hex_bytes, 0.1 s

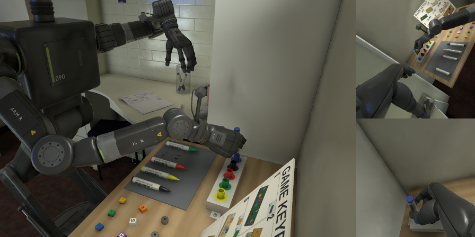R 183 403 656, 48 55 68, 80 2 -59, 5, tips 13 33 125, 16 60 126, 7 45 63, -11 43 56, -22 41 51. L -5 247 935, 0 100 -1, -60 1 80, 96, tips 15 12 123, 21 -106 124, 4 -106 125, -13 -107 122, -28 -104 102. Base. Camera 513, 0 45 89, 100 -1 0

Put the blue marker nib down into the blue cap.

8057FF80D7FE7D5803FFF8038117F97FD7F37FE80180080E800800800800800800800800800800800800000800800800800800800800800800800800800800800800800800800
